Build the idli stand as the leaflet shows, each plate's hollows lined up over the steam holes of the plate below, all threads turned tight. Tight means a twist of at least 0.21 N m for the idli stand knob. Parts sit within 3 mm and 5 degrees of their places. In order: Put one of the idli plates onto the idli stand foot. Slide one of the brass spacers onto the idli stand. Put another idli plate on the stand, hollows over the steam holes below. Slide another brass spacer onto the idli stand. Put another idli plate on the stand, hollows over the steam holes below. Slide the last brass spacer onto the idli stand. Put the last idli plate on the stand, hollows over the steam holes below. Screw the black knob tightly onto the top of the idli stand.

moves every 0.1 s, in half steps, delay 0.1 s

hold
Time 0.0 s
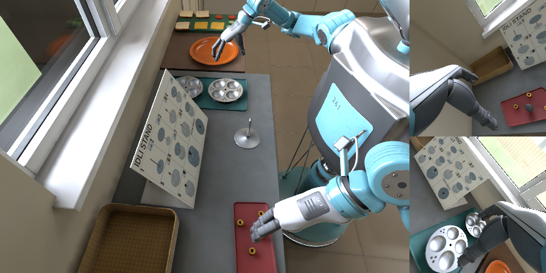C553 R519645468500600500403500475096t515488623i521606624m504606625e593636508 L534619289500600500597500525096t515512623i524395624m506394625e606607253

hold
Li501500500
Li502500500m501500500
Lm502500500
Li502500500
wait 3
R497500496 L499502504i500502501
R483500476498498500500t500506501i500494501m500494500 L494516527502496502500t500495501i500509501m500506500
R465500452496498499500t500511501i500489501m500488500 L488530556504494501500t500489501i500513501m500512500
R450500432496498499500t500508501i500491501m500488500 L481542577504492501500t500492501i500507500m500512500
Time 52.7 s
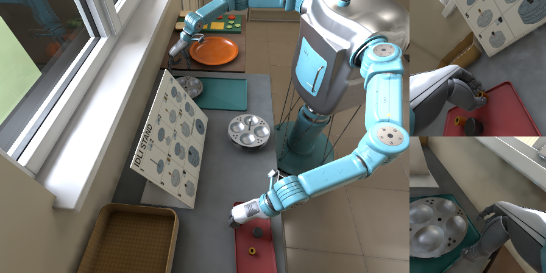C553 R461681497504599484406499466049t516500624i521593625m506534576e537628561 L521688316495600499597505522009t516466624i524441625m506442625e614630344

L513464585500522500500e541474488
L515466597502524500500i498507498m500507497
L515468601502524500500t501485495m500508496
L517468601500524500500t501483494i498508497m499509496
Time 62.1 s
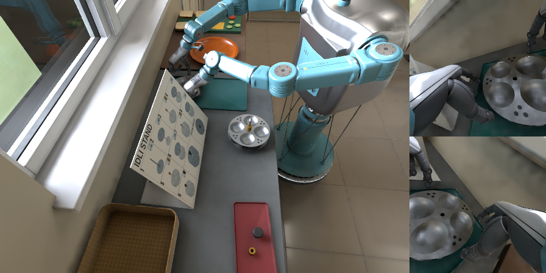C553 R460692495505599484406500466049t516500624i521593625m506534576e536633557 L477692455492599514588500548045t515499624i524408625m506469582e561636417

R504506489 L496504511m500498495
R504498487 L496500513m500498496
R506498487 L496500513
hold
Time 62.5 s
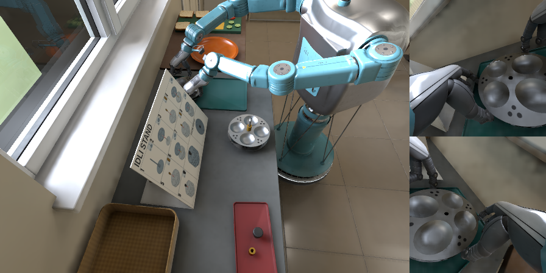C553 R461693493505599485406500466049t514500624i521593625m506534576e536634556 L476693457492599514587500549047t513499624i524408625m506466576e561636420

L499496508t503500500
R503486493t503499500 L499486506
R503474493 L499476506
R501468494 L499468506t504500500
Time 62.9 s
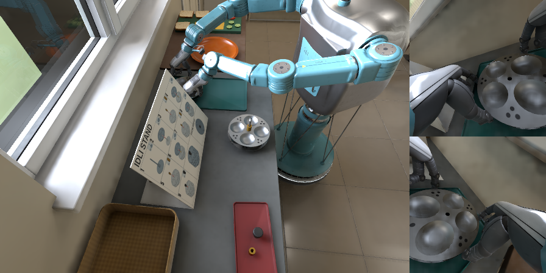C553 R461691493505599485406500466050t513499623i520594625m506534576e536633556 L476692458493599514587500549048t512499624i523407625m506466576e561635420

R501470494 L499470506
R503480493 L501480506
hold
L499496506
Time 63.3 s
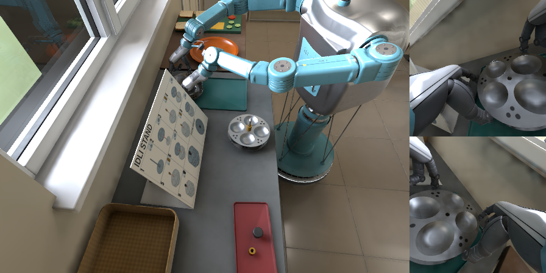C553 R461687493505599485406500467050t513499623i520594625m506534576e536631557 L476687458493599514587500549048t512499624i523407625m506466576e561633419

hold
hold
R524476484498500500500e502480514 L520474497
R547452477498502500500 L541450488500504502500
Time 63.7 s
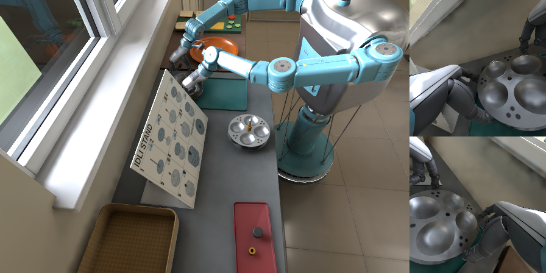C553 R462687493505599485406500467050t513499623i520594625m506534576e536630558 L476687458493599514587499549048t512500624i523407625m506466576e560633416

R564434470500504500500 L556432481500506502500
R572428467500504500500 L563428478502506500500e505466416
R575428460500504500500 L566428470502506498500e512462417
R577434450498504498500 L569434461500506498500e518468418
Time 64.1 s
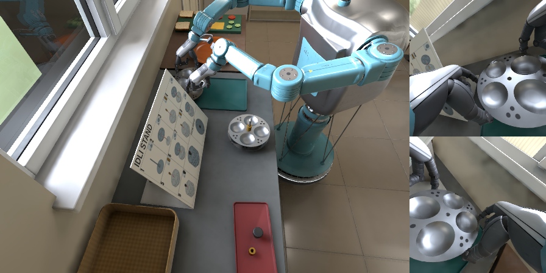C553 R474673488504599485405499470051t513498623i520594625m506534576e538623564 L488673452492599514589500546048t512500624i523407625m506466576e562626398

R575444438498504498500 L567446447500506500500e525476415
R574458426500504498500 L565460435500508500500e535484410
R570472414500504498500 L561472426502508498500e545490408
R567484409500504500500 L556484419502506498500e553496411
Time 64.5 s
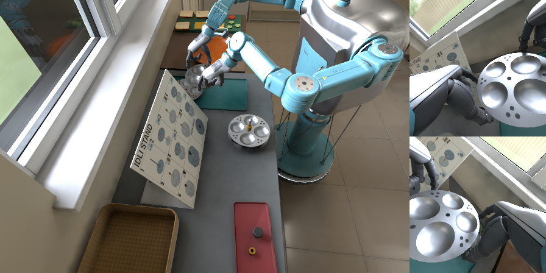C553 R489663475504599484403499474051t513498623i520594625m506534576e535618558 L502663439492599514591501542049t513500624i523407625m506466576e569623379

R562492405500504500500 L553492413500506498500e560500414
R558496402500504500500 L549496410500508500500e568502415
R547500396498504500500 L538498405502508500500e573500422
R534498392498504500500 L526498403502506500500
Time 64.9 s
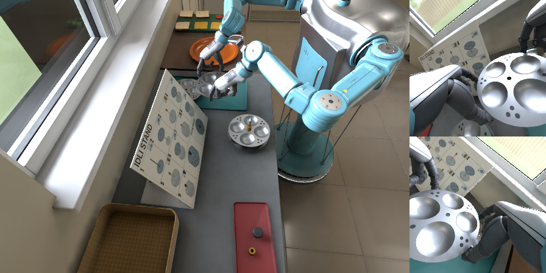C553 R501662456503599484403499477051t512498623i520594625m506534576e531617540 L513662420493599515592500539049t513500624i523407625m506465576e583623361

R520498392500504498500 L511498401500506500500
R508500392500504498500e507496390 L499500401500508498500
R499500401498504500500e513494399 L490500410
R497498417498504502500 L491498427500506500500
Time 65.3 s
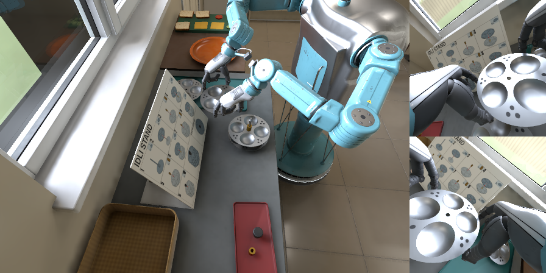C553 R504662435503599485402500481051t512498623i520594625m506534576e532616519 L514662398495599515593500536049t513500624i522406625m506465576e596623351

R500498449 L494498458
hold
hold
R501498496
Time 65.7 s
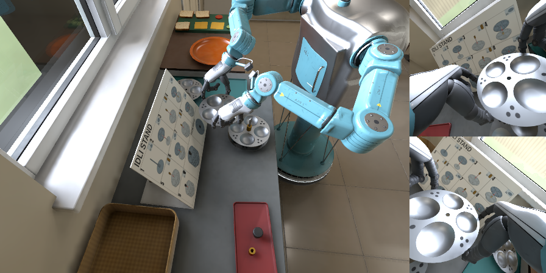C553 R504662427502599484402500482051t512498623i520594625m506534576e534616512 L513662390495599515594499534049t513500624i523406625m506465576e599623349

R507498493 L507498503
R536500486 L534500499
R570504481498502500500 L564504492
R595504475 L589506486500504502500
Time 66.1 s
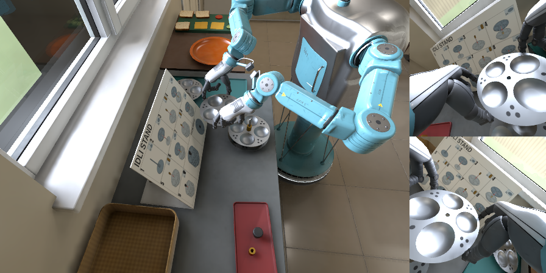C553 R510662425502599484401499483051t512498623i520594625m506534576e534617511 L519662388495599515594500534049t513500624i523406625m506465576e605624347

R605506472e513496466 L601506485e594490467
R597508475500502498500e514494461 L593508486502504500500
R580510480 L575510490502504498500
R550518486 L546518497
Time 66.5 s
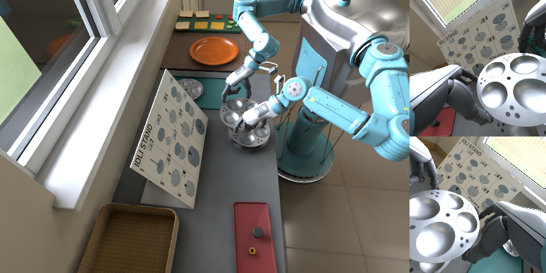C553 R528664421502599484401499484051t512498623i520594625m506534576e536617505 L537664384494599515594501533049t513500624i522406625m506465576e623622341

R525522490 L523524503
R511516494 L509518505
hold
hold
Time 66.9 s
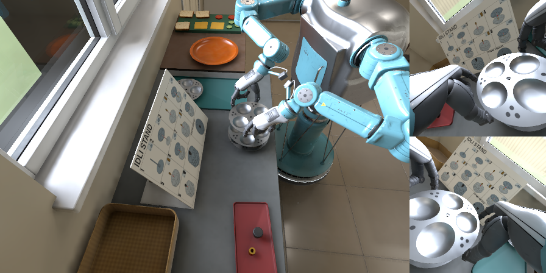C553 R532667420502599484401500485051t512498623i520594625m506534576e537619503 L541667383495599515595500532049t513500624i523406625m506465576e627623341

hold
R501502496 L501502508
R503504495 L501504508
R504506497 L501506508
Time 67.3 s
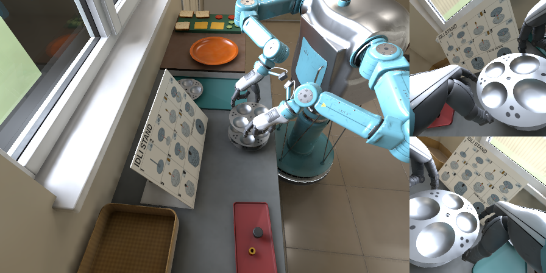C553 R532668420502599484401500485051t512498623i520594625m506534576e537619503 L541668384495599515595500532050t513500624i522406625m506465576e627623341

R503506495 L501508508
hold
hold
hold
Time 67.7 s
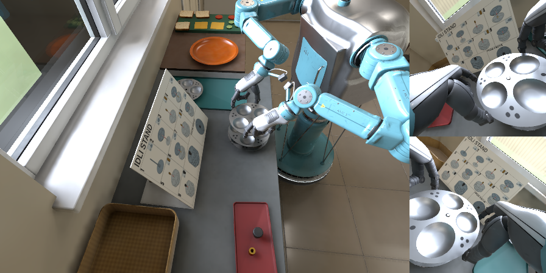C553 R533669420502599484401500485051t512498623i520594625m506534576e537619503 L541669384495599515595500532050t512500624i522406625m506465576e627623341

R501516496 L501518506
R501534496 L501536506
R501542496 L501542506
R504538497e504542497 L501538506
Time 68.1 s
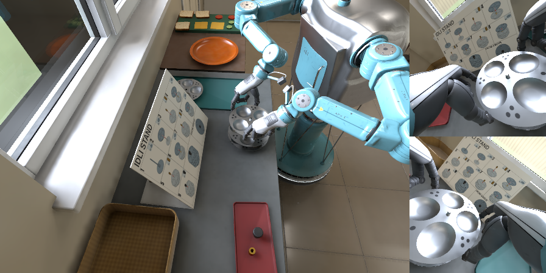C553 R533675420502599484401500484051t512498623i520594625m506534576e537623503 L541675384495599515595500532050t512500624i523405625m506465576e627625341

R504530497 L501530506
R502520498 L503520504
R501510504 L504510497
R500502510 L505502491
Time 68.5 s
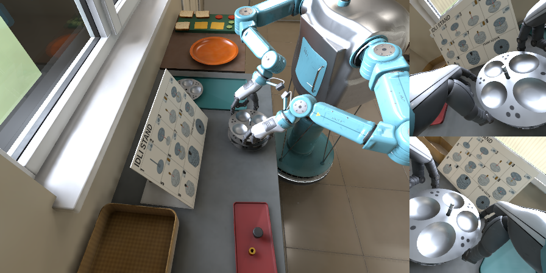C553 R533679421502599484401500484051t513498623i521594625m506534576e537628504 L541679383495599515595500532050t513500624i523406625m506465576e627626341

R498500514 L504500487
R496500515 L504500485
R498500510 L502500490
R499500504
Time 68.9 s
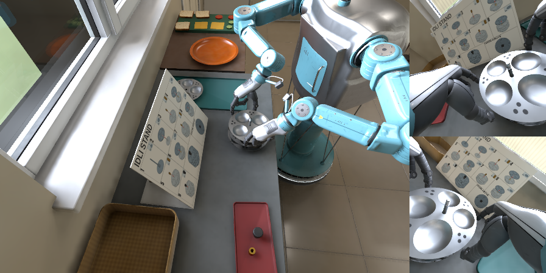C553 R532679423502599483401500484050t516499623i521593625m506534576e536628506 L542679381495599515595500532048t516500624i524408625m506465576e629626341

hold
hold
R499500494 L497500505
R498500488 L495500509
R500500486 L494500513
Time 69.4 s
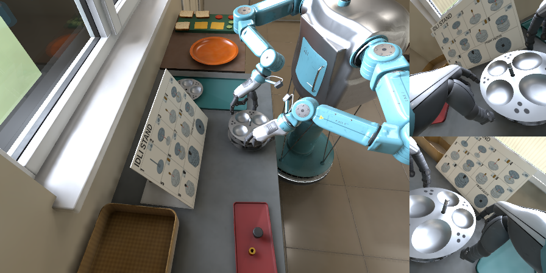C553 R532679423502599484401500484050t516499623i521593625m506534576e537628505 L542679381495599515595500532048t516500624i524408625m506465576e628626341

R502500488 L496500513
R503500491 L498500510
hold
Lt502500500
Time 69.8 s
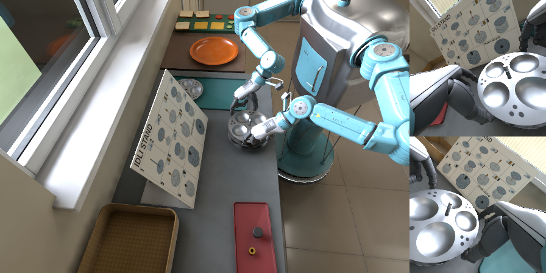C553 R532680421502599484401500485050t514499623i520593625m506534576e537629504 L541679383495599515595500532048t514499624i523407625m506465576e627626341

hold
Rt504499500
L501500504502502500500
hold
R502500498500502500500 L500500502500502500500
hold
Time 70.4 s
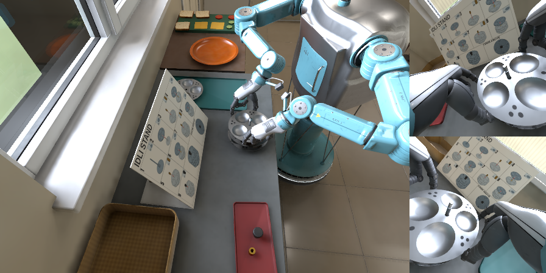C553 R532680421502599484401500485051t514497623i520593625m506534576e537629504 L541679383495599515595500531049t514500624i523407625m506465576e627626341

hold
hold
R502498498
hold
L499500504500502500500
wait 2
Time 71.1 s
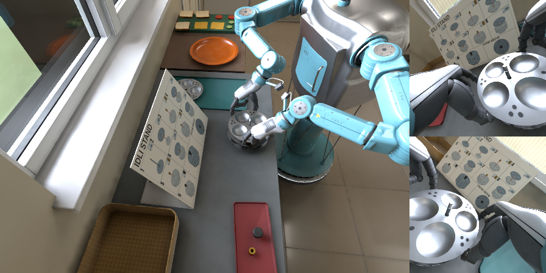C553 R532680421502599484401500485051t514497623i521593625m506534576e537629504 L541679383495599515595500531049t514500624i523407625m506465576e627626341

L500500502
R504500497498502500500
L501500504502502500500
L501500504
hold
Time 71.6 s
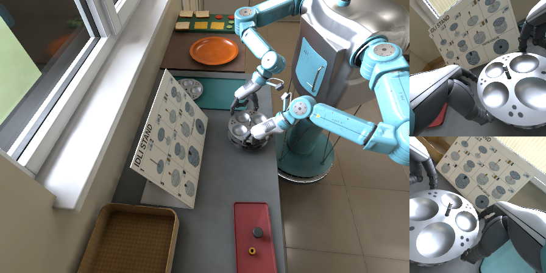C553 R532680421502599483401500486051t514497623i521593625m506534576e537629504 L541679383496599515595500530049t514500624i523407625m506465576e627626341

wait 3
L501500504500502500500
hold
R502498498500502500500
L498500502
hold
hold
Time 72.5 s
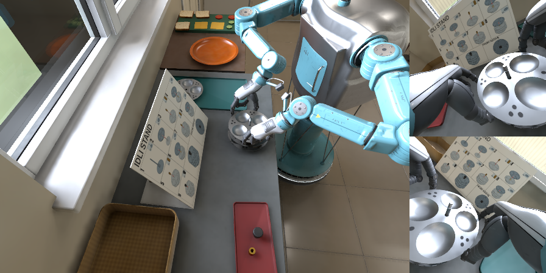C553 R532679421502599484401500487051t514497623i521593625m506534576e537629503 L541679383496599515595500530049t514500624i523407625m506465576e627626341

L501500504
hold
L501500504500502500500
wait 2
R502500498500502500500
L501500504502502500500
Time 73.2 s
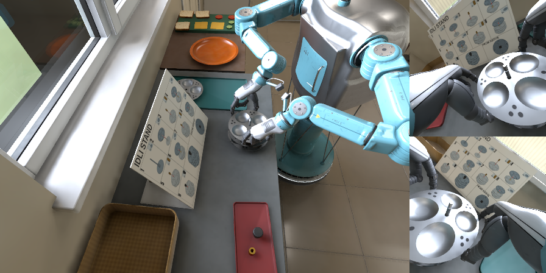C553 R532679421502599484401500487051t514497623i521593625m506534576e538629503 L541679383496599515596500529049t514500624i523407625m506465576e627626341

hold
hold
hold
L501500504500502500500
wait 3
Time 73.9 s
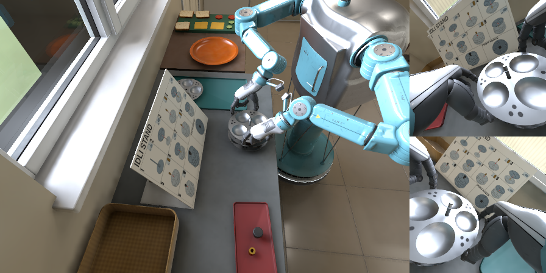C553 R533680421502599484401500488051t514497623i521593625m506534576e538629503 L541679383496599515596500528049t514500624i523406625m506465576e627626341

hold
R502498498498502500500
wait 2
L499500504
hold
R502500498500502500500 L500500502500502500500
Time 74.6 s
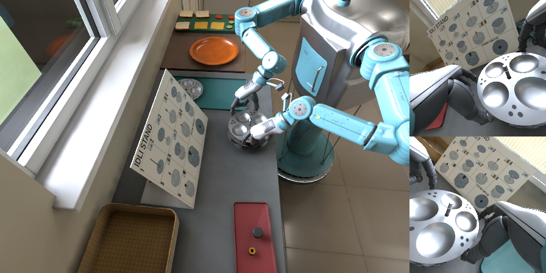C553 R533679421502599483401500488051t514497623i521593625m506534576e538629503 L540679383496599515596500528049t514500624i523406625m506465576e627626341

hold
L501500504502502500500
hold
hold
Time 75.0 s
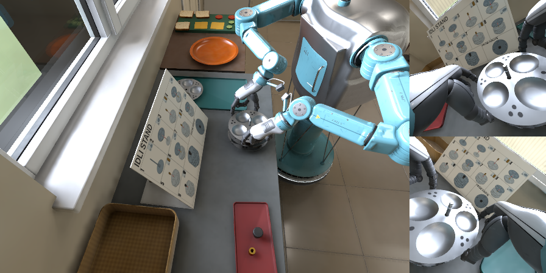C553 R533680421502599484401500489051t514497623i521593625m506534576e538629503 L540679383496599516596500528049t514500624i523406625m506465576e627626341

L500500502500502500500
hold
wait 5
R502498498500502500500
hold
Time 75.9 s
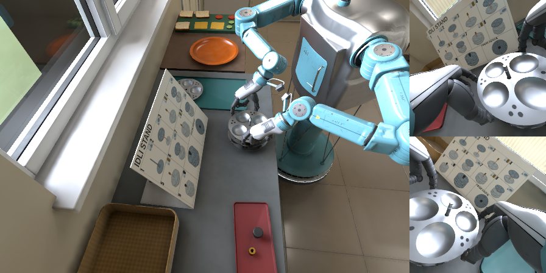C553 R533680421502599484401500489051t514497623i521593625m506534576e538629502 L540679383496599515596500527049t514500624i523406625m506465576e627626341

hold
L501500504500502500500
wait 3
L499500504502502500500
hold
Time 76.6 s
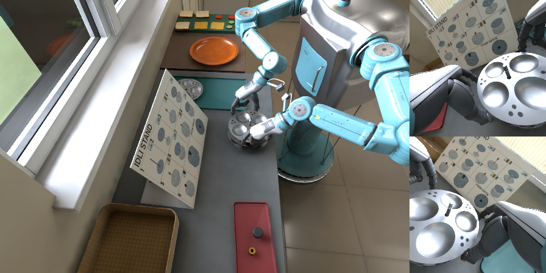C553 R533680421502599484401500490051t514497623i521593625m506534576e538629502 L540679383496599515596500527049t514500624i523406625m506465576e627626341

R502500498498502500500
L500500502
R500500502 L502500500
R499498508 L503500493500502500500
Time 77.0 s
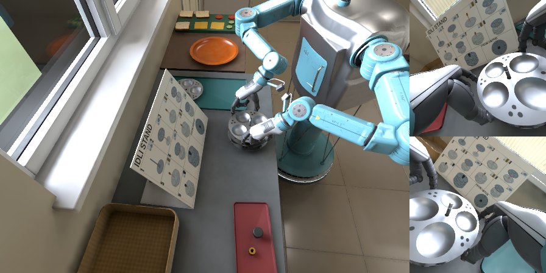C553 R533680421501599483400500490051t514497623i521593625m506534576e538629503 L540679383496599516596499526049t514500624i523406625m506465576e627626341

R498498512 L502500490
R496500515 L502500488
L503502491
L501500496
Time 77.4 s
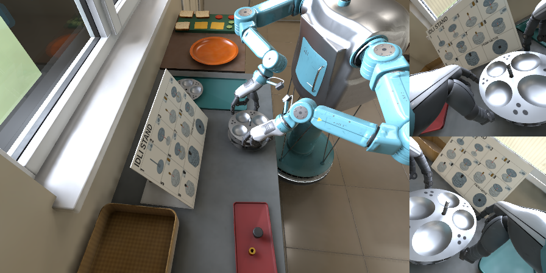C553 R533679423501599483400500490051t517497623i521593625m506534576e537629505 L541679381496599516597499526048t516500624i524408625m506465576e629626341

L500500498
hold
R498496502 L500496498t499495500i500503500m499496520
R495476509 L499478492t499489500i500508500m501463549
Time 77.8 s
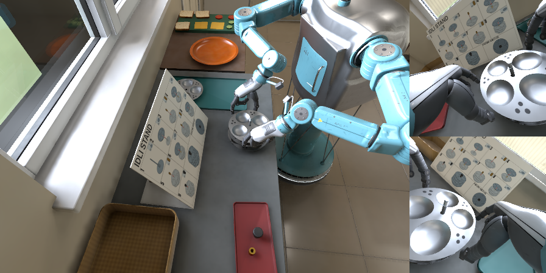C553 R533679424501599483400500490051t517497623i521593625m506534576e537629505 L541679380496599516597499525048t516500624i524408625m506466576e629626341

R487460518 L495460481500498500500t499486500i500512500
R464474540502496500500e481478547 L478472451498494500500t500487500i500512500
R437498562502494500500e477488576 L464496423494490501500t500488501i500512500
R424512572500492500500e478498592 L456510410494488499500t500501500i499500500m500498501
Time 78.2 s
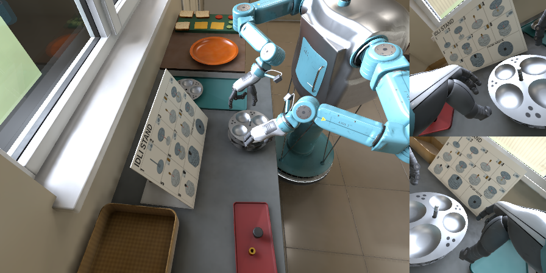C553 R527674430501599484401500489051t517497623i521593625m506534576e533626515 L538674373496599515596500528045t515485624i524421625m506430624e629624341

R422512575500492500500e484502594 L455510406494486499500t501493499i499503499m500504499e478498501
R422512575500492500500e492504590 L459510403494486499500t500499500i500503500m500500501
R422512575500492500500e497502587 L464510400492486499500t500495500
R423514577500492500500e503502583 L472512399492486501500i500504501m500497501
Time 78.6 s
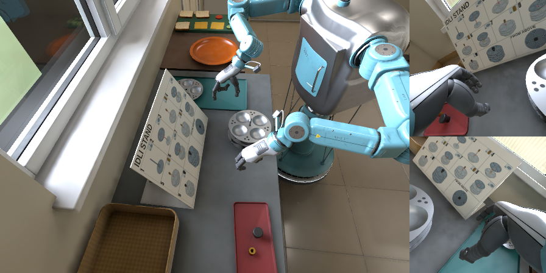C553 R510677446502599483401499483051t517497623i521593625m506534576e531626534 L529676352496599510593500538037t515480624i524426625m507431625e624624341

R422514575500492500500e506502576 L480512398492486501500t500489498i499504499m500504498
R422512575500492500500e510504567 L492510396494486499500t500499500i500502500m500499500
R424512574500492500500e511502561 L500512397494486499500m500499500
R422512575500492500500e512500553 L511510397492486501500t500504501
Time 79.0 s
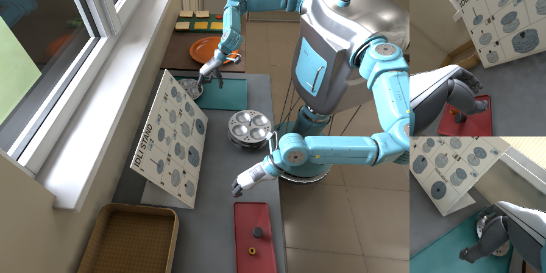C553 R494679462504599484403500477051t517497623i521593625m506534576e533627549 L525679330496600505588501547030t515475624i523429625m507430625e621625342

R422514575500492500500e511502545 L518512396492486499500
R422512575500492500500e512502537 L523510397494486499500
R422512575500492500500e508502527 L523510401494488499500
R422512575500492502500e507504519 L521508410494490499500
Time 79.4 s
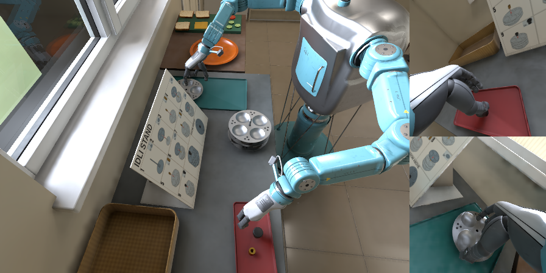C553 R477682478505599484404500471051t517497623i521593625m506534576e535627557 L529681308496600500583503555034t515478624i524429626m507429625e620626342

R424514574500492502500e503508510 L517508425494490501500
R431510565500494500500 L509504456
R444508555500494500500 L504502485498498500500
R468504531
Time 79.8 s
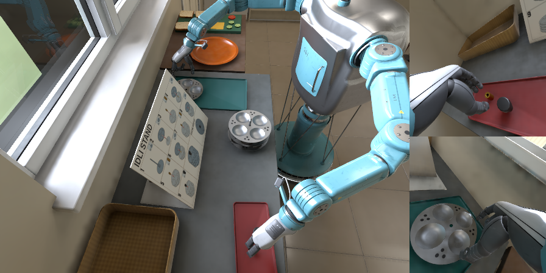C553 R462685493506599484406500466051t517497623i521593625m506534576e536629557 L532682295496600497580505560034t515478624i524429626m507429625e618627342

R490502512
hold
hold
L489518496
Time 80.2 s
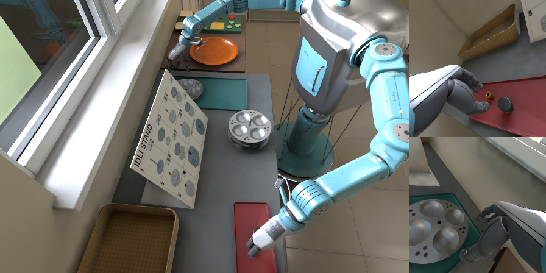C553 R459685495506599484406500465051t517497623i521593625m506534576e536629557 L532682294496600497580505560034t515478624i524429626m507429625e618627342

L480534489
L480540489
L484536490
L491534495
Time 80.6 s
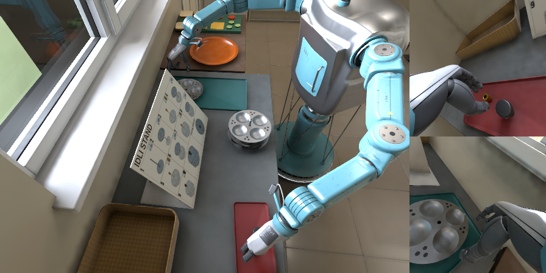C553 R459685495505599484406500465051t517497623i521593625m506534576e535629557 L528691292496600497580505560034t515478624i524429626m507429625e611631345

L496528499
L500518500
hold
hold
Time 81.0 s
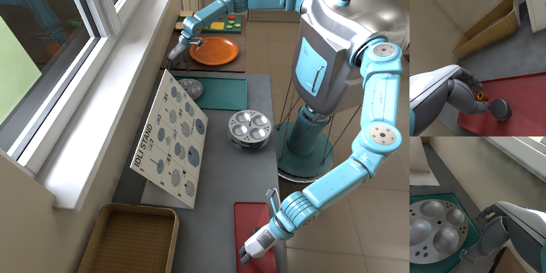C553 R459685495505599484406500465051t517497623i521593625m506534576e536629557 L528694292496600497580505560034t515478624i524429626m507429625e609632346

hold
Lt500494500i500506500m500505500
hold
Li500506500m500505500
Lt500495500i500506500m500505500
Lt500496500i500506500m500505500
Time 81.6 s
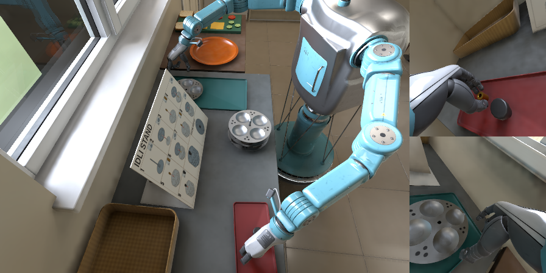C553 R459685495506599484406500465051t517497623i521593625m506534576e536629557 L528694292496600497580505560021t515472624i524436626m507435625e609632346

Lt500496500i500506500m500505500
Lt500496500i500506500m500505500
Lt500496500i500506500m500505500
Lt500499500i500502500m500501500
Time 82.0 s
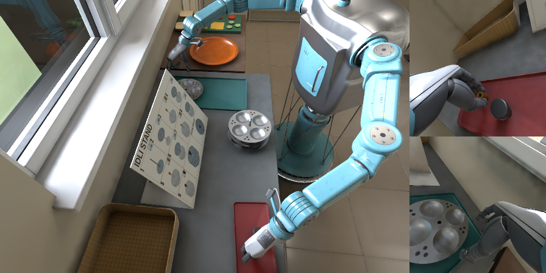C553 R459685495506599484406500465051t517497623i521593625m506534576e536629557 L528694292496600497580505560013t515469625i524442626m507439626e609632346

Lt500492497i499504498m500503498
Lt501484495i498507497m499506497
Lt502479493i498509496m499509496
L500488502t503481493i498509496
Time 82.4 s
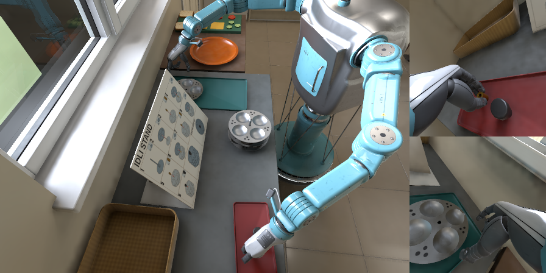C553 R459685495506599484406500465051t517497623i521593625m506534576e535629557 L528694292496600497580505560010t515467624i524443626m506440625e609632346

L501468506t503481493i498511496m500510496
R500500500 L502458526500508500500
L503464558500518500500
L504472580500526500500t502488496i498508497m499507497
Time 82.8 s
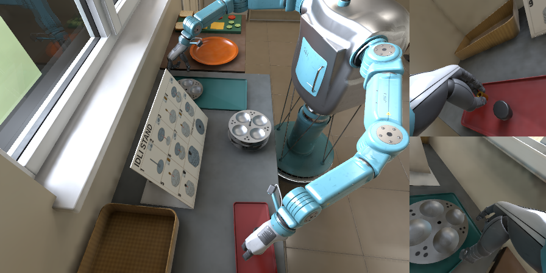C553 R459685495506599484406500465051t517497623i521593625m506534576e535629557 L528688296496600497582505556009t515466624i525443626m507441625e615629343

L504474594500530500500t502487496
L505474600502532500500t503485495i497509497m499508496
L506472602502532500500t503482494i497510496m500509496
L506474602502530500500
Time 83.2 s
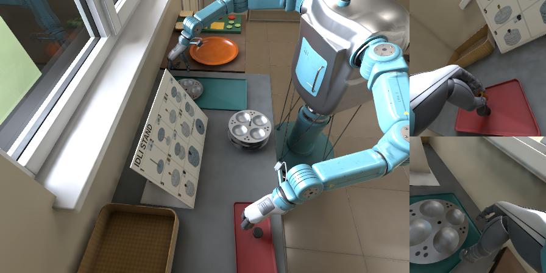C553 R459685495506599484406500465051t517497623i521593625m506534576e535629557 L529682316495600497593505537009t515466624i524443626m506441625e625626341

L506474602502530500500i497511496
L506474602502532500500
L506472602502532500500e510486498
L506474602502532500500
